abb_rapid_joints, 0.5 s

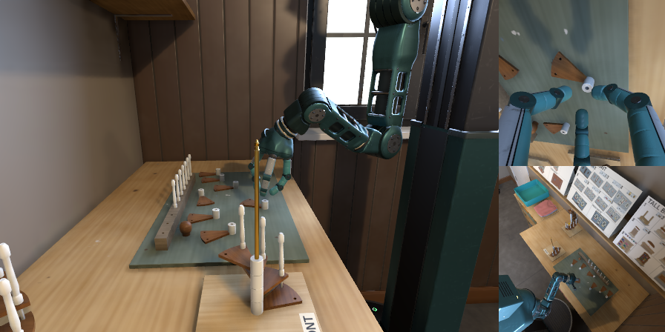R joints -25 -5 127 -38 -88 -118, 410 74 66, 25 8 -96, -73 68 -13, 31, tips 0 -24 152, 20 12 152, -21 12 152. Torso joints 721. Base. Camera 473 779 337, -3 -96 -28, -100 3 -1
MoveAbsJ [-25.1,-5.5,126.8,-38.0,-88.0,-118.3], vmax, fine, tool0;
g_MoveTo 30.9;
Set_thumb [0.0,-23.9,151.9];
Set_index [20.3,11.7,152.4];
Set_middle [-20.7,11.9,152.3];
Set_torso [721.5];
Set_base [0.0,0.0,0.0];

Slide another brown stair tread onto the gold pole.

MoveAbsJ [-25.2,-7.5,121.6,-38.4,-82.5,-113.9], vmax, fine, tool0;
g_MoveTo 30.8;
Set_thumb [0.0,-24.0,151.9];
Set_index [20.4,11.9,152.4];
Set_middle [-20.7,12.1,152.2];
